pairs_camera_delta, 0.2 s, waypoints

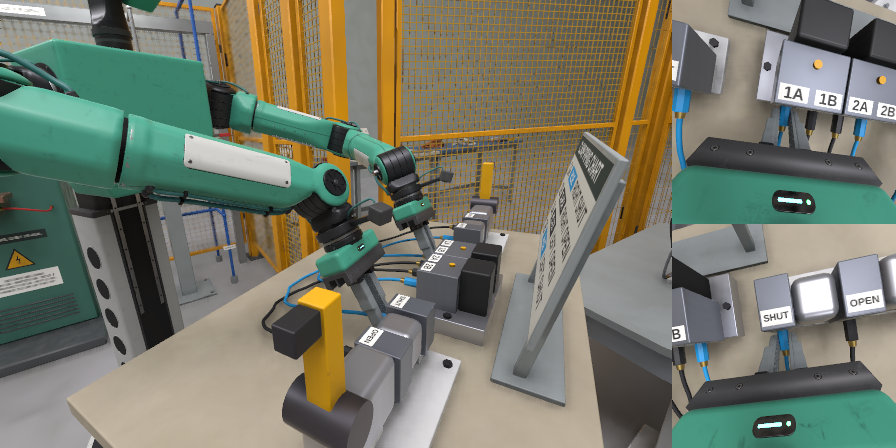R 67 138 496, 45 89 4, -53 31 -79, 14. L 207 65 701, 38 93 -3, -54 19 -82, 14. Camera 352, -5 -95 -30

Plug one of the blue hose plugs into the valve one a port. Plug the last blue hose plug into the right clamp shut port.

R: position x=-1 y=-1 z=+1 rotation rx=+0.0 ry=+0.0 rz=+0.2 grip=+16 | L: position x=-1 y=-1 z=+0 rotation rx=+0.0 ry=+0.0 rz=+0.1 grip=+16
